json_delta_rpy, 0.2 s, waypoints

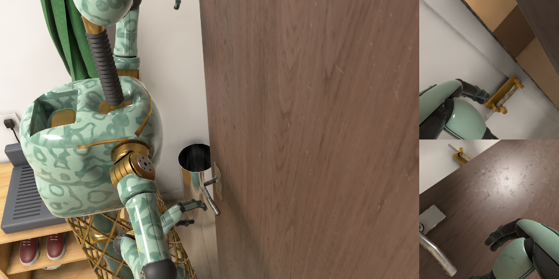R 203 -187 1068, 79 22 -58, 57 11 82, 50, tips 12 8 104, 18 71 106, 4 71 105. L 292 151 1493, 0 0 -100, -100 0 0, 81, tips 13 10 103, 18 -89 104, 3 -89 105. Camera 168 -784 1947, 10 70 -71, 98 -19 -5

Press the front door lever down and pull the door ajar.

{"done": true}
